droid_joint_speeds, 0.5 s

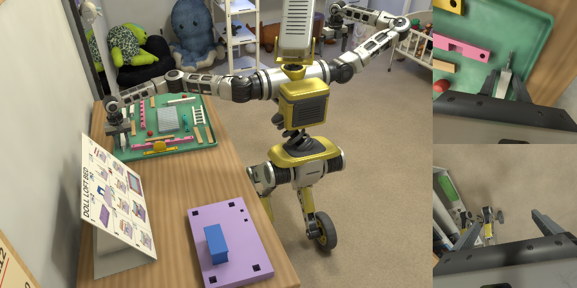R joints -5 115 27 116 -58 97 -145, 320 -338 220, 0 0 -100, 0 -100 0, 110. L joints 92 52 97 52 83 84 77, 167 752 21, -1 0 -100, -1 100 0, 35. Torso joints 239. Base. Camera -1154 568 913, 79 -15 -60, -24 -97 -8

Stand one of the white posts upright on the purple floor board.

[0.00, 0.00, 0.00, 0.00, 0.00, 0.00, 0.00, 0.00, 0.05, -0.01, -0.06, 0.01, -0.01, 0.04, -0.01, 1.00, 0.000, 0.000, 0.000, 0.000]
